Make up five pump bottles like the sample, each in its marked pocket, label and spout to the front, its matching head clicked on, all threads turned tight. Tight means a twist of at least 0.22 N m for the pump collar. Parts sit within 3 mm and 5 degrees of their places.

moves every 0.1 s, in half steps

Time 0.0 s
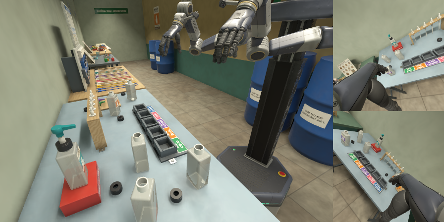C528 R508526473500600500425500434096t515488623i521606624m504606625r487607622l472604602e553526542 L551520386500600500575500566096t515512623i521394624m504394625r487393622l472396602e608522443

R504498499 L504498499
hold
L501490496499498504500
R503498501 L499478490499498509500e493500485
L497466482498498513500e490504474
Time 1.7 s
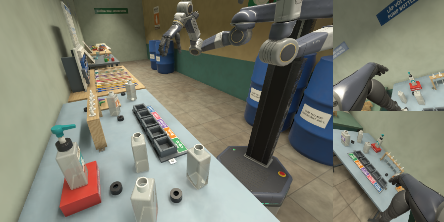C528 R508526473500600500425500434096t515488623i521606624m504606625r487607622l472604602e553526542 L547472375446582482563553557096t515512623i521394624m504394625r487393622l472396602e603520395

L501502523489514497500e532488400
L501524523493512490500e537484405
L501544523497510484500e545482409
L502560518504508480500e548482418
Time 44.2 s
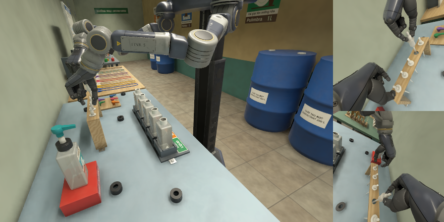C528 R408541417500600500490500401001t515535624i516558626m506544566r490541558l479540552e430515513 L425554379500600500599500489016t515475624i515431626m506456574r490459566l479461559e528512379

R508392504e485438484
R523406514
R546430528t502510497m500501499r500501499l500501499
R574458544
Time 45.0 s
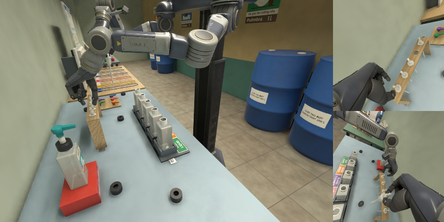C528 R436518433500600499488499401002t516535624i516558626m506545563r490542556l478542551e427509524 L425554379500600500599500489016t515475625i515431626m506457575r490459566l479461559e528512379

R612502564e505514524
R599514555e506518519
R574532542
R548542525
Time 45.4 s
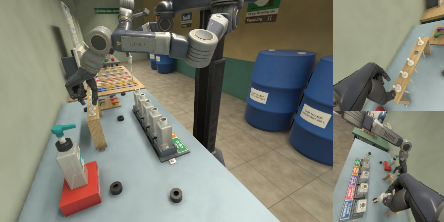C528 R456521445500600500489500401002t516535624i516558626m506545563r489543556l478542551e429513529 L425554379500600500599500489016t515475625i515431626m506457575r490459566l479461559e528512379

R523542512
R508530504
hold
hold
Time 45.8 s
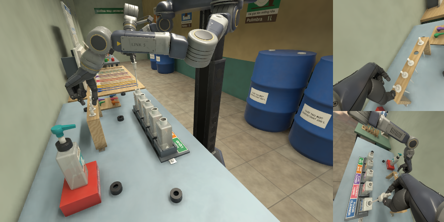C528 R458528446500600500489500401002t516535624i516558626m506545563r489543556l478542551e431518531 L425554379500600500599500489016t515475625i515431626m506457575r490459566l479461559e528512379

hold
R503500501
L503500501t500498500i500502500
R499502498 L503508501
R499502496 L503520501
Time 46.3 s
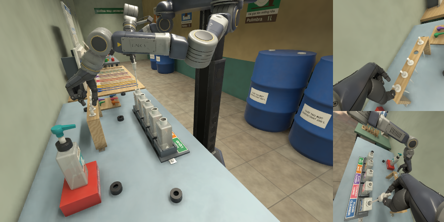C528 R458528446500600500489500401002t516535624i516558626m506545563r489543556l478542551e431518531 L425555379500600500599500489014t515473625i515433626m506457575r490459566l479461559e528512379

R498506494 L503532501
R498510494 L503538501t500496500i500506500
R499526498 L503530501t500495500
R501546502 L503520501t500495500i500507500
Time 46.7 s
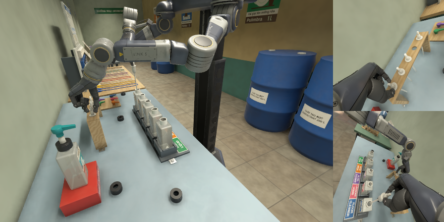C528 R457533445501600500489500401002t516535624i516558626m506545563r489543556l478542551e432521531 L425562379501600501599499489007t515469625i515438626m506457575r490459566l479461559e528516380

R504568505e526544530 L503512501t500495500i501507500
R504580507e534550535 L503506501t500495500i501507500
R504586507e541554538 Lt500495500i501507500
R506586506e545552536 Lt500497499i501505498m500500499
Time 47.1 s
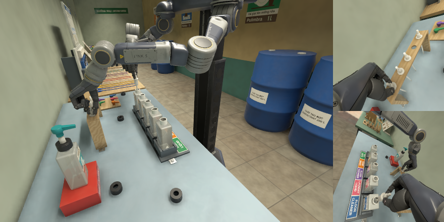C528 R458551446501600500489500401002t516535624i516558626m506545563r489543556l478542551e439531539 L425563379500600500599500489002t515467625i516442627m506457574r490459566l479461559e528517381

R506576505e541542529 Lt500493497i501509496m500500497r500500498l500500498
R503560501e532530522 Lt501489496i502511495r500500497
R502538499 Lm500500497l500500497
R503518501t500508498i501492498 Lt501489497i502511497m500500497r500500497
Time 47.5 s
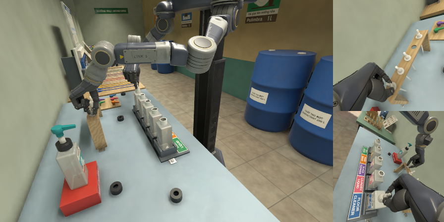C528 R458562446501600500489500401002t516535624i516558626m506545563r489543556l478542551e446538544 L425564379500600500599500489001t515466624i516443626m506456571r490459563l479461557e528517381

Rt500503499i500497499 L503496501m500500497r500500497l501500498
R503496501t500499500i500501500 L503490501m500500497r500500497l501499498
Rt500498500i500502500 L503476501
R500496500t500497500i499503500 L503460501i501512496m500500497r500500497l500500498
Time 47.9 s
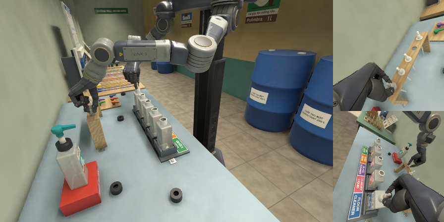C528 R458562446500600500489500401004t515534625i516560626m506545563r489543556l478542551e446539544 L425561379500600500599500489001t515466624i516443626m506456568r490459560l479460554e528516381

R500484500500502500500t500496500i499504500 L503432501
R496472499t500492500i499508500m500498503r500500503l501498504 L503408501m500500497r500499497l500500498e492450488
R479466494500506500500m500499504r500499504l500499503 L503394501
R454466487500514500500m500499508r500498507l501498506 L504390501m500499498l500499499
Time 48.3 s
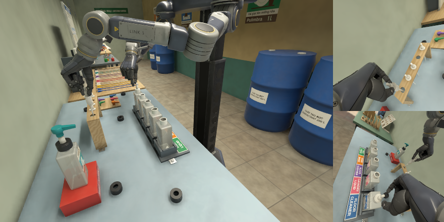C528 R456557446500600500486500401014t515526625i515567626m506543566r490542559l478540554e444536542 L425544379500600500599500489001t515466624i516443626m506456565r491459557l479460552e527507378

R426476479500520500500r500499504l500500503 L504390501m500499498r499499499l500499499
R408488472500524500500m500500503r500501503l500500503e477478480 L512396498
R398496469500528500500m500500502r500500502l500500502e478478477 L538420494
R396498469499528503500m500500502e481480472 L569444487
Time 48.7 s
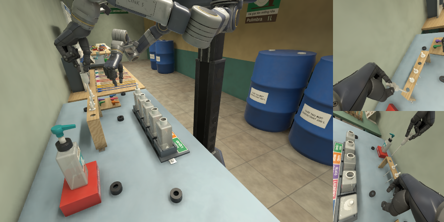C528 R437554440501600500469501405016t515525625i515569626m506543571r490541563l478540558e439532537 L429522379500600500599500489002t515466624i516443626m506455563r490458556l479459551e528497376

R396498469499528503500r500500502e480480470 L600468477e578502461
R396498469501528502500m500500502r500500502l501500501e480478464 L619486473e599516461
R401498470501528502500m500501502e482476462 L630498472e608528469
R408498472499526503500r500499501e484476461 L632498474e607530479
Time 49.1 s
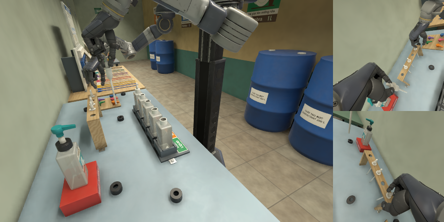C528 R411554432501600501448501415017t515525625i515569626m507543574r490541566l479539559e434527530 L456518372500600500599500490002t515466624i516443626m506455563r490458556l478459551e548500368

R429498480499520503500 L630498474e608530490
R455498489498514501500 L628498475e604530499
R478498496 L626500475499502498500e599528507
L621506477e593530515
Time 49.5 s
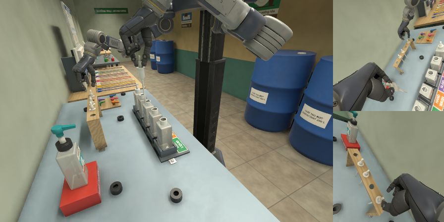C528 R402554429501600500441500419017t515525625i515569626m507544574r490540566l479539559e433524525 L483518367500600499599500489002t515466624i516443626m506455563r490458556l479459551e572506368

L597524482e575534521
L567540487502502499500e555538523
L536544493
L512538498
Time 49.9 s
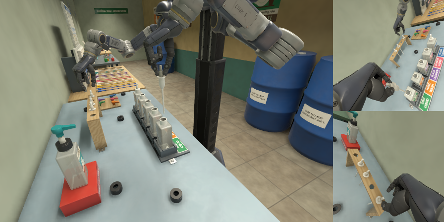C528 R403554429501600500441500419017t515525625i515569626m507544574r490540566l479539559e433524525 L496526364500600500599500488002t515466624i516443626m506455563r490458556l479459551e585514372

L501522502
hold
hold
hold
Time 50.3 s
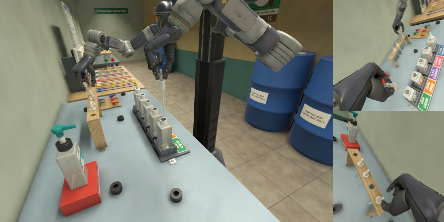C528 R402554429501600500441500419017t515525625i515569626m507544574r490540566l479539559e433524525 L495528364500600500599500488002t515466624i516443626m506455563r490458556l479459551e585516373

hold
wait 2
L501498502t502490497r500499499l500499499
hold
hold
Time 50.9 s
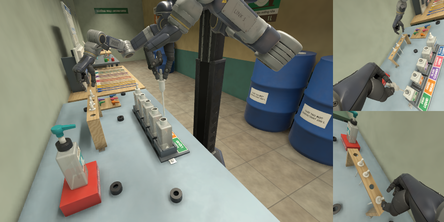C528 R403554429501600500441500419017t515525625i515569626m507544574r490540566l479539559e433524525 L495528364500600500599500488002t516466624i516444626m506455563r490457556l478458551e585516373

R501510504t500502500i501498500 L498500501
R501522504 L496502501
R501532504i500498500 L494506500
R501536504t500504500i500494500 L494510500
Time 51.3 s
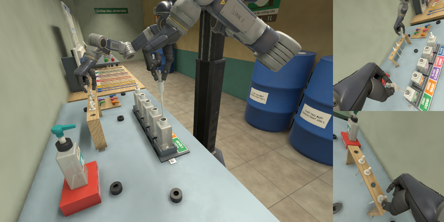C528 R403559430501600500441500419014t515527625i515567626m507544574r490540566l479539559e434526526 L494529364500600500599500488002t516466624i516444626m506455563r490457555l478458550e584516373

R503532503t500505500i500493500 L496526501
R503522501t500505500i501493500 L499546503
R501512502t500505500i501493500 L503566503
R501506502t500505500i501493500 L507580502e512544526
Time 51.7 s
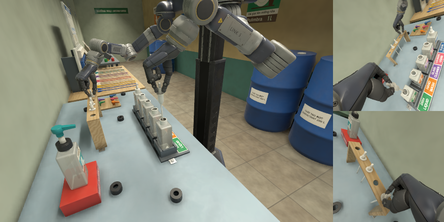C528 R403564430501600500441500419004t516533625i516559626m506544574r490540566l479539559e436529526 L494540364500600500599500488002t516466624i516444626m506455563r490457555l478458550e585522376

Rt499505500i500493500 L507586502e515544529
Rt500503499i501495498 L505584503e511544530
Rt500507497i501491496m500500497r500500498l500500498 L503574503e506538527
Rt501511496i502489495r500500497 L503560501
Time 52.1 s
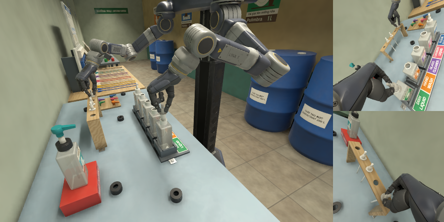C528 R403564430501600500441500419002t515533624i516556626m506544573r490540565l479540558e436529526 L495558364500600500599500488002t516466624i516444626m506455563r490457555l478458550e588532382

Rm500500497l501500497 L501536502
Rt501512497i502489497m500500497r500500497 L501518502t501492498i501508497
R503496501t501511497m500500497r500500497l501501498 Lt500497499i500503499
R503490501m500500497l500500498 L503496501t500501500i500499500
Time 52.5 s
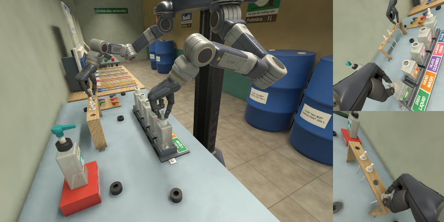C528 R403564430501600500441500419002t515534624i516557626m507544569r490540562l479540555e436529526 L495562364500600500599500488003t515467625i516443626m506455563r490457555l478458550e588534385

R501478502m500500497r500500497l500500498 Lt500502500i500498500
R501462502 L501492502t500503500i499497500
R503436501m500500497r500501497l500501498e481466493 L501482502t500504500i499496500
R503414503e476452491 L499466504t500509500i499489500m500502503r500501504l500502504
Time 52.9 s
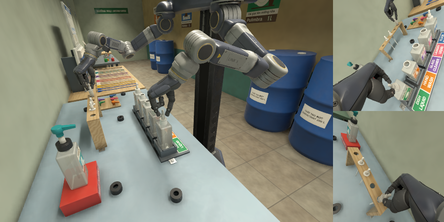C528 R403553430501600500441500419002t515534624i516557626m507544566r490541558l478540553e433525526 L495559364500600500599500488009t515471625i515439626m506455563r490457556l478458551e588534384

R501400504m500500497r500501498l500501498e475446487 L490448507t500505500i500491499m500503505l500501503
R503394501e476444482 L474438512i500494499m500501507r500502507l501502505
R503394501e477440480 L444452524m500500504r500501503l501501502
R507398502t502510497m500501499r500501499l500501499 L416472534m500500503r500500502l500500502
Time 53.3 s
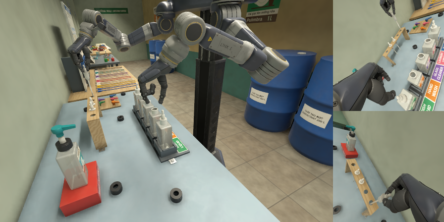C528 R403530430500600500441500419002t515534624i516557626m507544563r490541557l478541551e428513523 L486549367500600500599500488016t515475625i515431625m506457570r490459562l479460555e583527378

R527416500500498500500 L397488540m500500502r500500502l500500502
R554436498500496500500 L388498545500498500500m500500502e407474477
R585462497500494500500r500501499 L386502546m500500502r500500502
R609482493500492500500 L388500545m500500502r500500502l500500502
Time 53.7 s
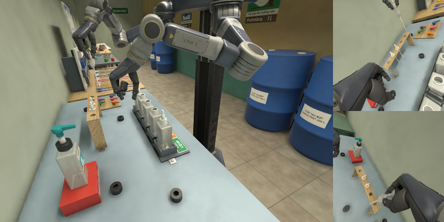C528 R417519429500600499444500417002t516534624i516557626m507545563r490542556l478542551e426506520 L461548376501600500599499489016t515475625i515431625m506458572r490459564l478460557e563522373

R621494492502492499500e500496479 L386500546r500500502
R623496493502492499500 L386502546m500499501
R625496492500490500500 L386502546m500499501l501500501
R625496492500490500500 L388504543499498503500e396470530
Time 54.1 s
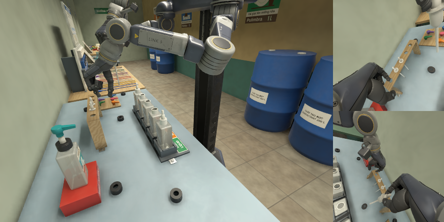C528 R443518427500600499450499414002t516534624i516557626m507545563r490543556l478542551e427506513 L436548386501600501599499489016t515475625i515431625m507457573r490459566l479460559e539517375

R622500494501490497500 L399510540m500499501
R613506494501492497500 L418516532
R591522495500494500500e512502457 L446522521
R564538497500496500500e509512476 L474522510
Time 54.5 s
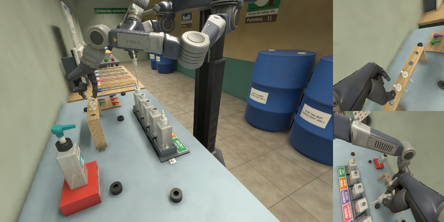C528 R465521426500600500454500411002t516534624i516557626m507545563r490543556l478542551e429504502 L420552392501600500599499489017t515475625i515431625m507456574r490459566l479460560e523513383

R535542498 L492514502
R513536500
R504520501 L501500502
R501506502
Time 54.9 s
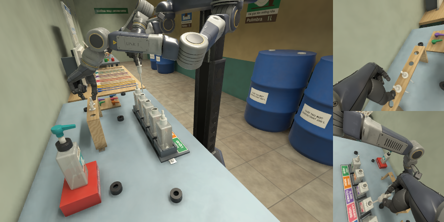C528 R468528425500600500454500411002t516534624i516557626m507545563r490543556l478542551e430508501 L419554392500600500599500490017t515475625i515431625m507456574r490459566l479460560e522514384

R501500502500498500500
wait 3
L503498501
hold
L504498501
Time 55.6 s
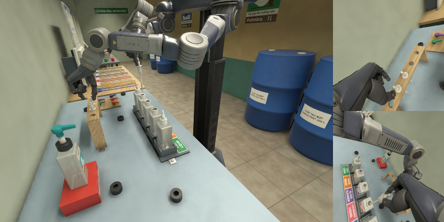C528 R468528426500600500455500411002t516534624i516557626m507545563r490543556l478542551e430509501 L419554392500600500599500490017t515475625i515431625m507456574r490459566l479460560e522514384

hold
hold
hold
R499500498 L503508501t500497500i500502500
R497502497 L503520501t500493499i500506499m500500498r500500499l500500499
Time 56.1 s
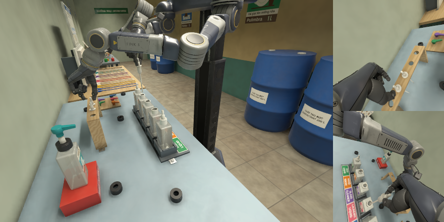C528 R467528425500600500455500411002t516534624i516557626m507545563r490543556l478542551e430509501 L420554392500600500599500490016t515475625i515431625m507456574r490459566l479460560e522514384

R496506495 L503532501t500498500i500501500m499500500r500501500l500501500
R496512495 L503536501t500494499i500505499m500500499r500500499l500500499
R497528497 L503532503t500497500i500503500m500500501r500500501l500500501
R500546500 L503522501m500500501
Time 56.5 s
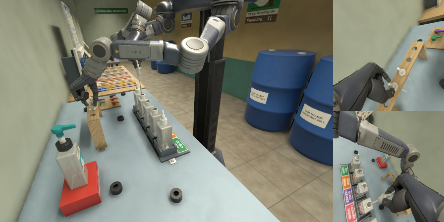C528 R466531424500600500455500411002t516534624i516557626m507545563r490543556l478542551e431511502 L420561392500600500599500490007t515468624i515436625m506456573r490460565l479461559e523518385

R504566505e506536525 L503512501t500498501i500502501
R506580506e508542531 L503504501t499497500i500503500
R507586508e512548532 Lt499496500i500504500
R507586508e514548531 Lt500495500i501505500
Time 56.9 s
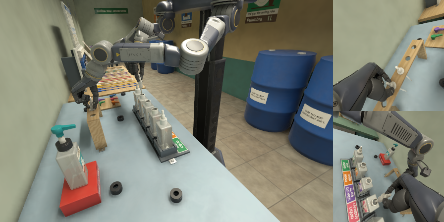C528 R467548425500600500455500411002t516534624i516557626m507545563r490543556l478542551e433520508 L420563392500600500599500490003t515466624i515439625m506457574r490460566l479461560e523519385

R504574505e513538527 Lt500498500i500502500
R503558501e510528520 Lt501497499i501503499r500500499l500500499
R503538501 Lt501492497i501507497m500500497r500500497l500500497
R503520501t501508498i501491497 Lt501490497i501509497l501500497
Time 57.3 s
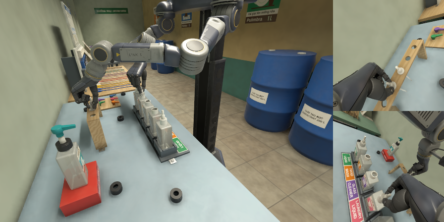C528 R467561425501600500455500411002t516534624i516557626m507545563r490543556l478542551e435527513 L420563392500600500599500490001t515465625i516440625m506456574r490460566l478461559e523519385

R501504502t500503499i500497499 L503496501t501490497i501509497m500500497r500500497
R501496502t500499500i500501500 L503490501m500500497r500500497l501499498
Rt500498500i500502500 L501478502t501494498i501506498m500500497r500500497l501500498
R503494501t500497500i500503500 L501462502t500496499i500504499m500500497r500500497l500500498e494476494
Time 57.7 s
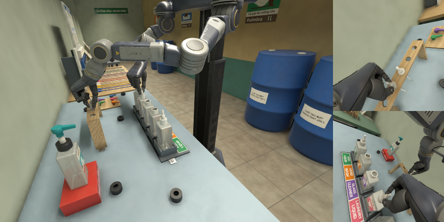C528 R467562425500600500455500411005t515532625i516558626m507545563r490543556l478542551e435527513 L420561392500600500599500490000t515464624i516441625m506456569r490460561l479460556e523518385

R503482501t500496500i500504500 L503436501m500500497r500499498l500500498
R500468500t500491500i499511499m500498503r500500503l500498503 L504412501l500499499
R486456494500502500500t500495500m500499503r500499503l500499503 L503398503m500500499
R467450487500504500500m500499507r500498507l501498506 L503394501
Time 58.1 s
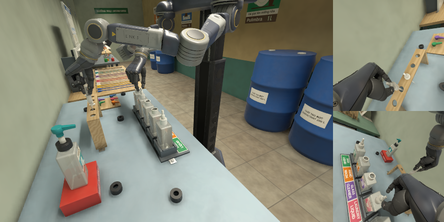C528 R467557425500600500455500411014t515526625i516565626m507544564r490542557l478541552e434524511 L420547392500600500599500490001t515464624i516440625m506456567r490459560l479460554e522510383

R437464478500506500500i500502500m500499507r500499504l501500504e485470500 L503392503e484438497
R412482467500508500500m500500506l500500503e487474506 L509398501e487440493
R398494461500508500500m500500504r500500502l500500502e492482502 L531416499e508458485
R393500460498510501500e495486497 L557438495
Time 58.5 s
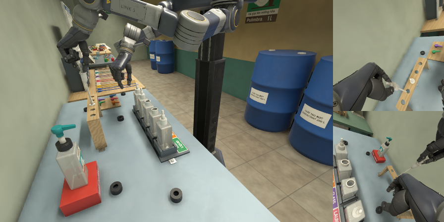C528 R448551418501600501450501413017t515525625i515570626m507543573r490541563l478540557e431519511 L422523392500600500599500490001t515464624i516440625m506456567r490459560l479459554e521498380

R393500458498510501500r500500502e496486489 L589464489m500500501r500500501
R395502459499510503500r500500502l500500501e498486480 L613484488t501494498i501505498r499500500
R400504460499510503500e499486477 L626494486t501493498i501506498m500500499r499499499
R407508464498508501500e501486470 L628496487501502497500t501492498i501507498m500500498r500499498l500500499
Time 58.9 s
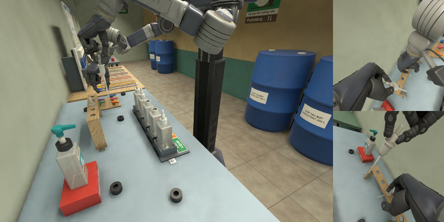C528 R425552409501600500444501417017t515525625i516570626m507543574r490541565l478540559e431515508 L445518389499600500599500490001t515464624i516440625m507456567r490459560l479459554e539502371

R429510474498506501500l501499501 L626496488t501492498i501508498m500500497r500499498l500499498
R456510486 L626498488t501491497i501510497m500500497r500499498
R482506495499502503500 L624500489m500499498r500499498l500499498
L617506491m500499498e597530501
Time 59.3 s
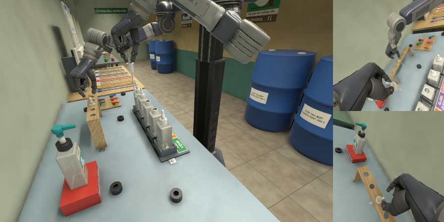C528 R414554404501600500442500419017t515525625i516570626m507543574r490541566l479539560e431514504 L468517386500600500599500489000t515464624i516441625m507456564r490458557l478458552e561509368

L592524492500502500500
R501500502500500500500 L563540495
L533544498
L511536501t501494498i501506498
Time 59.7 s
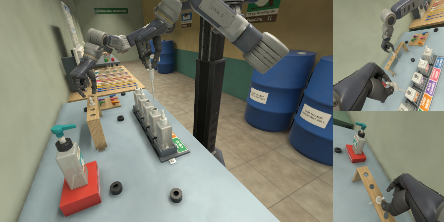C528 R414554404500600500441500419017t515525625i516570626m507543574r490541566l479539560e431515504 L486525384499600500599501489001t515464624i516441625m507455563r490457556l478458551e575517371

R501498502 L501520502t501496499i501503499m500501502r500500501l501501501
Lm500501503r500501502l501501502
Lt501496499m500501503
Li500504499m500500503r500501502l500501502
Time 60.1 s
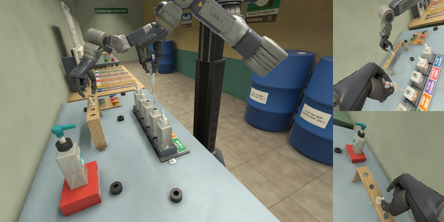C528 R414554404500600500441500419017t515525625i516570626m507543574r490541566l479539560e431514504 L486527384500600500599500488001t515464624i516440625m507456565r490458558l479459553e576519372

hold
hold
L499500504
hold
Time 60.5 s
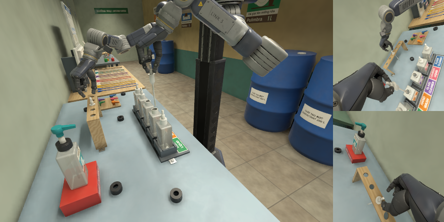C528 R414554404500600500441500419017t515525625i516570626m507543574r490541566l479539560e431514504 L486527384500600500599500488001t515464624i516440625m507456567r490459559l478460554e575519372

hold
hold
R501510504t500503499i500497499 L497504503
R502522506t500508498i500493498m500501499r500500499l500500498 L492514502
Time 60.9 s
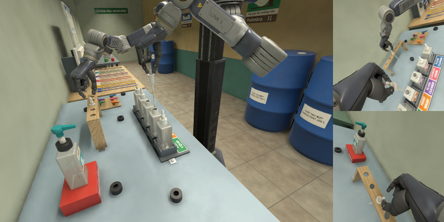C528 R414555404500600500441500419014t515526624i516568625m507543574r490541566l479539560e431515504 L486528385500600500599500488001t515464624i516440625m507456567r490459559l478460554e575519372

R502532506t500502500i500498500m499501501r500499500l500500499 L495530504
R501536504t500504500i500497500m500500499r500500499l500500499 L499548503
R501530504t500501501i500499501m500500501r500500501l500500501 L503566501500500500500e518538524
R501522504t500503501i500497501m500500501 L506580500e524544530
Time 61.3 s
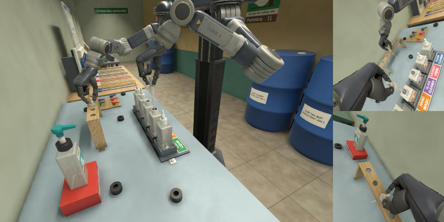C528 R414562405500600500441500419009t515531624i516565625m507543573r490540565l479539559e433519505 L485540385500600500599500488001t515464624i516440625m507456567r490459559l478460554e577526376

R501512502t500503500i500497500 L506586500i501505499e524550537
R501506502t500504500i500495500 L504586501e520550538
Rt499505500i500494500 L503576501
L503560501t501494498i501506498m500500499
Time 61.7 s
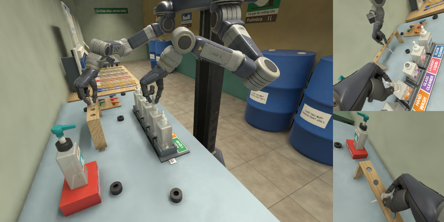C528 R414564405500600500441500419003t515534625i516560626m506544574r490540566l479539559e433520505 L486557384500600500599500488001t515464624i516440626m507456567r490459559l478460554e582536384

Rt500499500i501496500 L503538501t500495499r500499499l500499499
Rt501504498i501495498m500500499 L501518502t500497499i500503499
Rt501509497i501491497m500500497r500500497l500500498 Lt500499500i500501500m500500501r499500500l501500500
Rt501512496i501491496l501500497 L501496504t500501500i500499500r500501501l500501501
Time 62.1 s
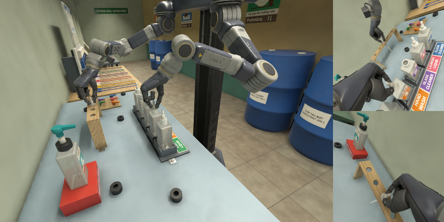C528 R414564405500600500441500419002t515534624i516558625m506544572r490540564l479539558e433519505 L486562384500600500599500488002t515465624i516440625m507456567r490458559l479459553e583539386

R501496502m500500497r500500497 Lt501502500i500497500
R501490504m500500497r500500497l501501497 L501494502t501503500i500496500
R503478503t501510497m500500497 L503484501t500504500i499495500
R503464501m500500497r499500497l500500498 L503472497500498500500t499504500m500500502r500500502l501500502
